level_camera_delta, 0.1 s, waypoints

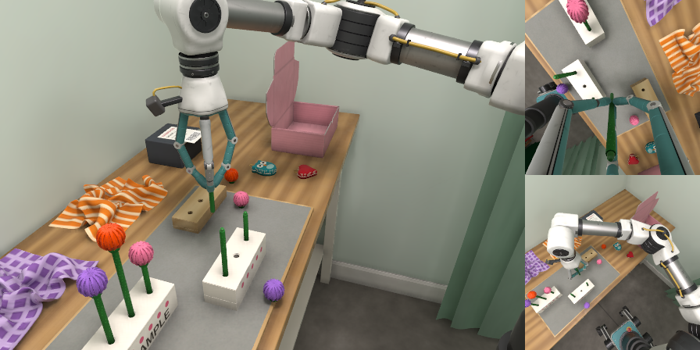R -98 376 599, -1 100 2, -18 -2 98, 4, tips 0 -10 198, 6 3 198, -7 4 198. Camera 1362, 0 51 86, 100 1 0

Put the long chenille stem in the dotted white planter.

R532503455499499500496t500509497i489493495m512492495
